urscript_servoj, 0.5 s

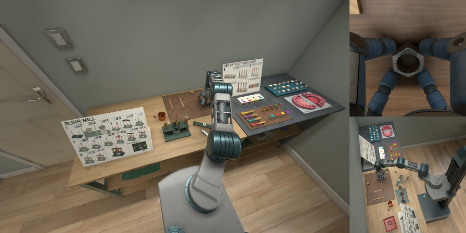R joints 43 -21 64 48 0 68 -67, 675 -309 851, 0 0 -100, 70 71 0, 49, tips 0 -35 158, 34 0 157, 0 33 158, -35 0 157. Torso joints 594. Base. Head -15 50. Camera 14 143 1562, 62 -17 -76, -26 -97 0
servoj([0.7457, -0.3670, 1.1208, 0.8362, -0.0027, 1.1839, -1.1647])
rq_move(177)
set_thumb([0.000, -0.035, 0.158])
set_index([0.034, 0.000, 0.157])
set_middle([0.000, 0.033, 0.158])
set_ring([-0.035, 0.000, 0.157])
set_torso([0.594])
set_base([0.000, 0.000, 0.0000])
set_head([-0.2639, 0.8708])

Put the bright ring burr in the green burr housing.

rq_move(215)
set_thumb([0.000, -0.017, 0.152])
set_index([0.012, 0.000, 0.149])
set_middle([0.000, 0.009, 0.148])
set_ring([-0.012, 0.000, 0.149])
set_base([0.000, 0.000, 0.0002])
